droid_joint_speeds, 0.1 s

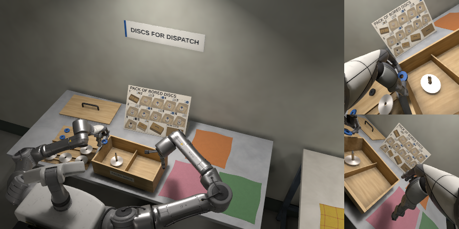R joints 68 74 -52 115 -107 70 -138, 576 -210 233, 0 0 -100, 95 30 0, 104, tips 9 -10 133, 25 112 135, 6 113 135, -11 113 131. L joints 41 47 -37 123 41 -86 61, 634 173 148, -1 -17 -98, -100 8 0, 18, tips 16 -26 122, 17 -73 124, 7 -48 70, -11 -46 62. Torso joints 691. Base. Camera -433 -581 1539, 70 23 -68, 33 -95 2

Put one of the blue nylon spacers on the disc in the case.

[0.00, 0.00, 0.00, 0.00, 0.00, 0.00, 0.00, 0.00, 0.000, 0.000, 0.000, 0.000, 0.000, 0.000, 0.000, 0.000, 0.000, 0.000, 0.000, 0.000, 0.17, -0.31, -0.27, 0.09, -0.24, -0.27, 0.32, 0.98, 0.000, 0.000, 0.000, 0.000, 0.000, 0.000, 0.000, 0.000, 0.000, 0.000, 0.000, 0.000, -0.001, 0.000, 0.000, 0.00]
